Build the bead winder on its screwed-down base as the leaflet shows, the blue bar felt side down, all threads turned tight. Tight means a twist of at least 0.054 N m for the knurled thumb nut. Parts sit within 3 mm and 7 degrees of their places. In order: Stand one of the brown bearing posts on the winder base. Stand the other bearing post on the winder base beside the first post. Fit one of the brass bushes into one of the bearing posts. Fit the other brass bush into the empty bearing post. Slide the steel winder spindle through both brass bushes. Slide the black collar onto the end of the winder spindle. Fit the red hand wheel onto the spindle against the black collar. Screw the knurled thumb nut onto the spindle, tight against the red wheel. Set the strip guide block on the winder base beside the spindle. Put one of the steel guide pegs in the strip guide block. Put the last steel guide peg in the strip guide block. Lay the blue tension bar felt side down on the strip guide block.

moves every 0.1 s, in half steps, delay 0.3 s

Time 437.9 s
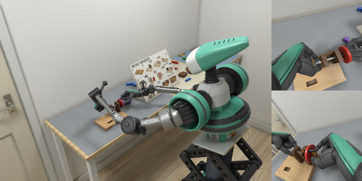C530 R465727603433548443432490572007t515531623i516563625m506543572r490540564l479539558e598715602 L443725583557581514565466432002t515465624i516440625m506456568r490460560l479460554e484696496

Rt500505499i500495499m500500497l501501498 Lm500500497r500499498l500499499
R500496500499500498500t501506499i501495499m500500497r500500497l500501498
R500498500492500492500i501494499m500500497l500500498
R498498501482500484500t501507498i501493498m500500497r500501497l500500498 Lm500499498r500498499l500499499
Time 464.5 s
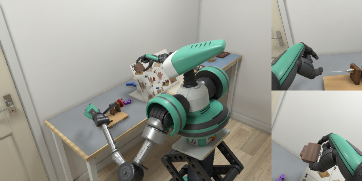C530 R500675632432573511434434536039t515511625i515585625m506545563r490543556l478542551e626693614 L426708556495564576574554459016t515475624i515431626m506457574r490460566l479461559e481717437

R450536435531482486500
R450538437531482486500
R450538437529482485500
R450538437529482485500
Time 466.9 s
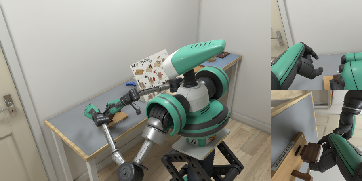C530 R446722566450566556426501433039t515511625i515585625m506545563r490543556l478542551e558697601 L426709556495564576574554459016t515475624i515431626m506457574r490460566l479461559e481717437

R501512502500502500500
R502524504502502499500
R502520504
hold
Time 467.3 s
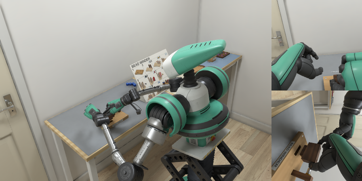C530 R446722566450566556426502432039t515511625i515585625m506545563r490543556l478542551e558697601 L426709556495564576574554459016t515475624i515431626m506457574r490460566l479461559e481717437

R500500500
hold
hold
R500500500
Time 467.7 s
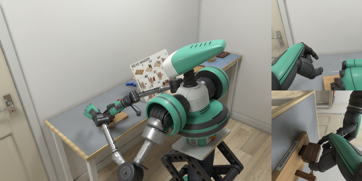C530 R446726567451566557426502433039t515511625i515585625m506545563r490543556l478542551e558698600 L426709556495564576574554459016t515475624i515431626m506457574r490460566l479461559e481717437

R500502500498500501500
hold
R502502499
R502502499
hold
R500502500
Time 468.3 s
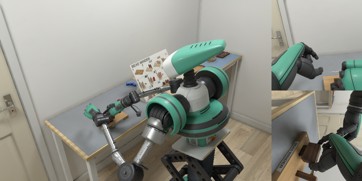C530 R446726566451566556426502433039t515511625i515585625m506545563r490543556l478542551e558699600 L426709556495564576574554459016t515475624i515431626m506457574r490460566l479461559e481717437

R500502500
hold
R499500498
hold
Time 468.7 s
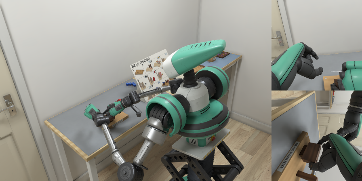C530 R446727566451566556426502433039t515511625i515585625m506545563r490543556l478542551e558699600 L426709556495564576574554459016t515475624i515431626m506457574r490460566l479461559e481717437

R502502499
hold
R501502502
hold
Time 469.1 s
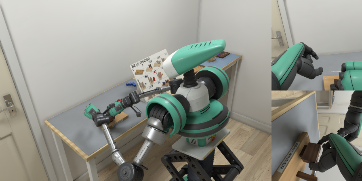C530 R446727566450566556426502433039t515511625i515585625m506545563r490543556l478542551e558699600 L426708556495564576574554459016t515475624i515431626m506457574r490460566l479461559e481717437

R500500500
hold
hold
R500506500
R500512500e500498500
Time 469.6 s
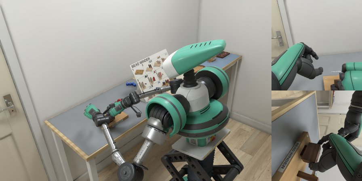C530 R446728566451566556426502433039t515511625i515585625m506545563r490543556l478542551e559699600 L426709556495564576574554459016t515475624i515431626m506457574r490460566l479461559e481717437

R499516498
R499514498
hold
hold
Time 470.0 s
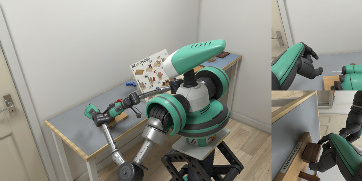C530 R446729566451566556426502433039t515511625i515585625m506545563r490543556l478542551e559699600 L426708556495564576574554459016t515475624i515431626m506457574r490460566l479461559e481717437

R500502500
hold
Rt501510499i501490500
Rt500503500i500497500
Rt500499500i500501500
Rt500499500i500501500
Rt500498500i500502500
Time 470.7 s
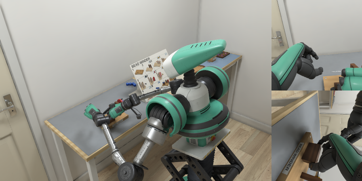C530 R446731566450566556426501433040t514510624i515585625m506545563r490543556l478542551e559700600 L426709556495564576574554459016t515475624i515431626m506457574r490460566l479461559e481717437

Rt501498500i501502500
Rt501494500i500506500m500500502r500499501l500499501
Rt501493500i500507500m500499506r500499502
Rm500498507r500499505l500499504
Rm500499507r500499504l501499504
R501496497m500500506r500499507l501499506 L502500495500502500500
R512482488t500499500 L508502473500508500500
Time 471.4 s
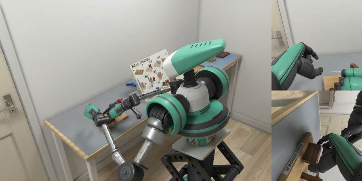C530 R446731566451566556426502433050t515504624i515591625m506544565r490542556l478541551e559700600 L426708556495564576574554459016t515475624i515431626m506457574r490460566l479461559e481717437

R523464477r500499505l501499504 L514502448500516500500
R526446474m500500501r500500502l500500502 L521502434500520500500e506418419
R524436476 L524502435500522500500e519436435
R528430483499502498500t500503500i500496500 L521504434499522498500e540482456
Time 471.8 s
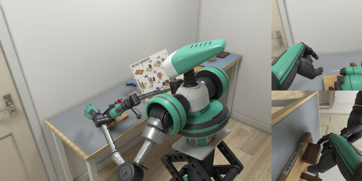C530 R447730565451566556426502433053t515501624i515594625m506543573r490541564l479539557e559700600 L426709554497564576573554457016t515475624i515431626m506457574r490460566l479461559e481715434

R540422498497506497500t500509500i500491500 L524502426499524498500e565528478
R553416512492510497500t500512500i500488500 L530504415502530499500e578556494
R564412522492512497500t500511500i500488500 L534500409503534501500
R569416527491514495500t500511500i500488500 L534502409502534499500
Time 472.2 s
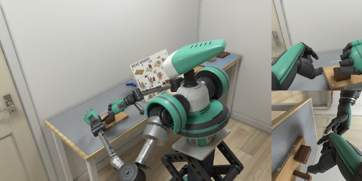C530 R452718561451566556426501433053t515501624i515593625m506543574r490541566l478539559e558696602 L431709541508565576566554447016t515475624i515431626m506457574r490460566l479461559e485703420

R567416529491514495500t500510500i500488500 L533504411502532499500
R567416529491514495500t500509500i500488500 L530506415502530499500
R567418529489516496500t500509500i500495500 L525504432499524498500
R568418531489516496500t500504500i500498500 L517502453499518498500
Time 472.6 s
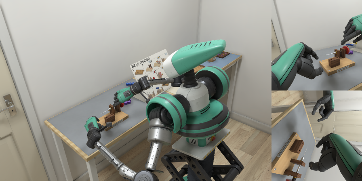C530 R465700564456570556421499439032t515514625i515578625m506543574r490541566l478539559e562691607 L438710523523565573553554435016t515475624i515431626m506457574r490460566l479461559e500712419

R571422537491516495500t501503499i501495499e526460524 L507502477
R571426543491514495500t500501500i500497500e533460525 L503500492
R574432548491516495500t500502500
R576440554491516495500t500507499i500495499m500500499r500500499l501500499
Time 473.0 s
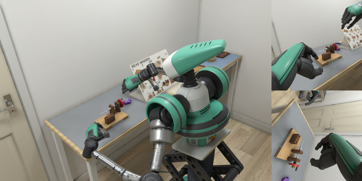C530 R479684569464575555415497448017t515524625i515569625m506543574r490541566l478539559e567684612 L443711508535564568542554427016t515475624i515431626m506457574r490460566l479461559e505714419

R577446560491516495500t500501500i500499500m500500501r500500501l501500500
R575452567492516497500t500501500i500501500m500500501
R575458572492516497500t500498501r500500501l500500501
R576464574494516496500
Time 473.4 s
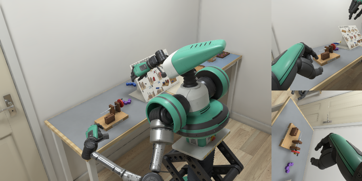C530 R494670579471579553410496457013t515527624i515565625m506543574r490541565l478539559e575678617 L444711507536564568541554427016t515475624i515431626m506457574r490460566l479461559e505714419

R577470576494514496500e588484516
R576474578494514496500e601478512
R575476581494514496500
R574482579497514497500
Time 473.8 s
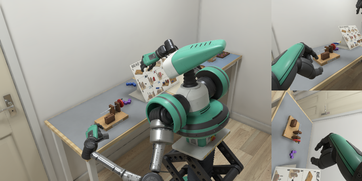C530 R510661592478583552406495467013t515527625i515566625m506543575r490541566l479539560e588676621 L444711507536564568541554427016t515475624i515431626m506457574r490460566l479461559e505714419

R573488582498514496500
R571494582499514498500
R568498586499512498500
R566506587501512497500
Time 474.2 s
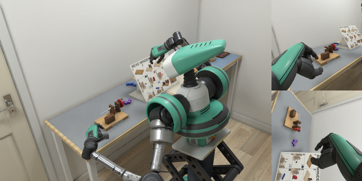C530 R526656608484585550403496476013t515527625i515566625m506543575r490541566l479539560e607674622 L444711507536564568541554427016t515475624i515431626m506457574r490460566l479461559e505714419

R559514590501512497500
R552522593504510498500
R544530594505508498500
R539538594505508498500e557502471
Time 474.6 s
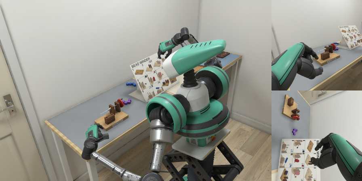C530 R541656626489586550401497485013t515527625i515566625m506543575r490541566l479539560e625675619 L444711507536564568541554427016t515475624i515431626m506457574r490460566l479461559e505714419

R530546594505508498500e545500474 Le498496496
R524552594508506499500
R520550591508506499500
R519550583507506497500
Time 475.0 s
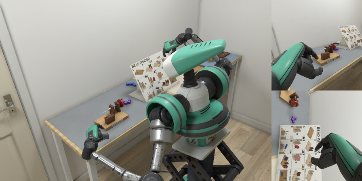C530 R551662645494585553400498491013t515527625i515566625m506543575r490541566l479539560e639675612 L444711507536564568541554427016t515475624i515431626m506457574r490460566l479461559e505714419

R514540566505504498500
R507528547504502500500
R503512523503502501500
hold
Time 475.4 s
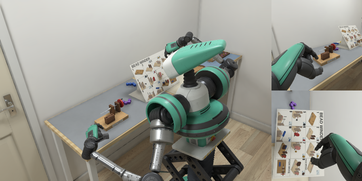C530 R556672664497582557400500495013t515527625i515566625m506543575r490541566l479539560e644676609 L444711507536564568541554427016t515475624i515431626m506457574r490460566l479461559e505714419

hold
hold
R500500500
Re482526508
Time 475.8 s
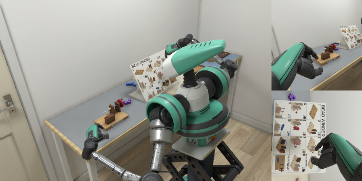C530 R557676671498581558400500496013t515527625i515566625m506543575r490541566l479539560e644677609 L444711507536564568541554427016t515475624i515431626m506457574r490460566l479461559e505714419

Re466552513
R501500502e454564514
Re448562512
Re443558510
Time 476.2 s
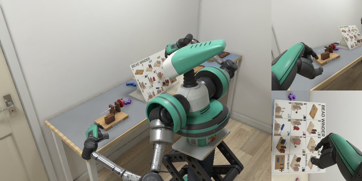C530 R557676670498581558400500496013t515527625i515566625m506543575r490541566l479539560e643679609 L444711507536564568541554427016t515475624i515431626m506457574r490460566l479461559e505714419

R502500499502502499500e440554509
Re440548507 L500500500
Re456532504
R500498500
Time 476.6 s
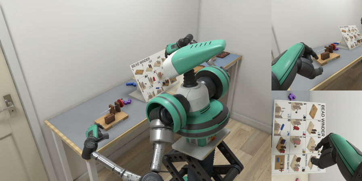C530 R557676670498581558400500496013t515527625i515566625m506543575r490541566l479539560e633692612 L444711507536564568541554427016t515475624i515431626m506457574r490460566l479461559e505714419

hold
R502500499
hold
hold
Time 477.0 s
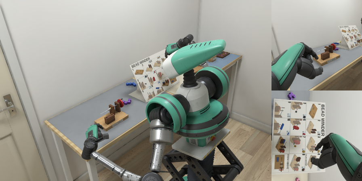C530 R557676671498581559400500496013t515527625i515566625m506543575r490541566l479539560e624699612 L444711508536564568541554427016t515475624i515431626m506457574r490460566l479461559e505714419

B500498500
B501494500
B502488500
B503482500
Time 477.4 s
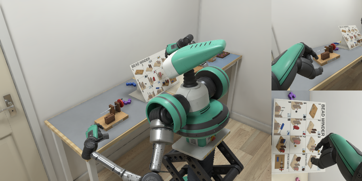C530 R557676670498581559400500496013t515527625i515566625m506543575r490541566l479539560e624698612 L444711508536564568541554427016t515475624i515431626m506457574r490460566l479461559e505714419

B503476500
B504470500
B505465500
B506461500
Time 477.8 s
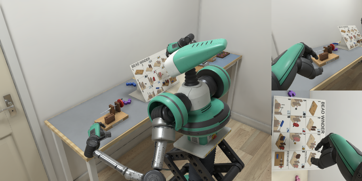C530 R560676675498581559400501496013t515527625i515566625m506543575r490541566l479539560e627698616 L447711512537564568541554427016t515475624i515431626m506457574r490460566l479461559e508714422

B507457500
B507452500
B508447500
B508443500
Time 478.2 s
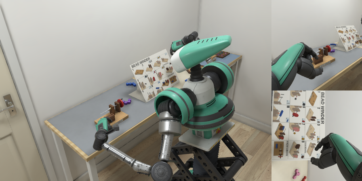C530 R570676686498581559400501496013t515527625i515566625m506543575r490541566l479539560e636698627 L456711524536564568541554427016t515475624i515431626m506457574r490460566l479461559e516714433

B509439500
B509436500
B510433500
B510431500
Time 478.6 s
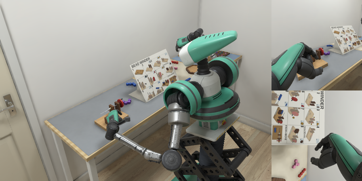C530 R584676704498581559400501496013t515527625i515566625m506543575r490541566l479539560e649698644 L470711541536564568541554427016t515475624i515431626m506457574r490460566l479461559e530714450

B511429500
B511428500
B511427500
B511426500
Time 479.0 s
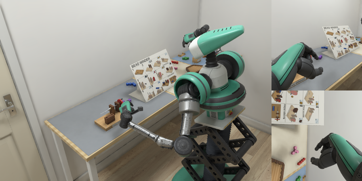C530 R601676726498581559400501496013t515527625i515566625m506543575r490541566l479539560e666698666 L488711563536564568541554427016t515475624i515431626m506457574r490460566l479461559e547714472

B511425500
B511425500
B511426500
B511427500
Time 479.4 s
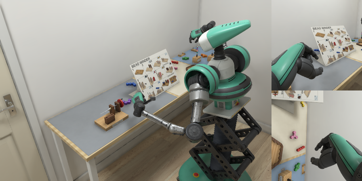C530 R620676751498581559400501496013t515527625i515566625m506543575r490541566l479539560e685698690 L507711588536564568541554427016t515475624i515431626m506457574r490460566l479461559e565714496

B510428500
B510430500
B510433500
B510436499
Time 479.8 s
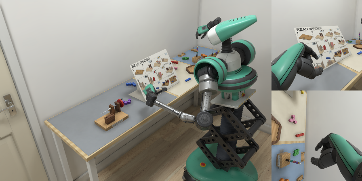C530 R639676775498581559400500496013t515527625i515566625m506543575r490541566l479539560e704698714 L526711612536564568541554427016t515475624i515431626m506457574r490460566l479461559e585714520

B509439499
B508442500
B508445501
B507450500
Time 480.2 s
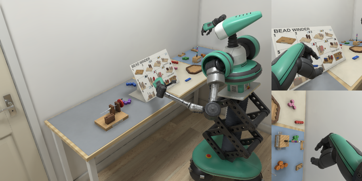C530 R657676797498581559400500497013t515527625i515566625m506543575r490541566l479539560e722698736 L543711634536564567541554426016t515475624i515431626m506457574r490460566l479461559e602714543

B507454500
B506459500
B506464500
B504470500
